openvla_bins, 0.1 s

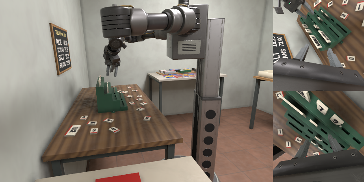R -196 -126 1301, -13 99 3, -87 -13 47, 63. L -169 -152 1022, -30 55 78, 49 79 -37, 62. Base. Camera 419, -4 -97 -25

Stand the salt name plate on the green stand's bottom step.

133 130 148 129 154 137 146 128 128 128 128 128 128 143 128 128 128
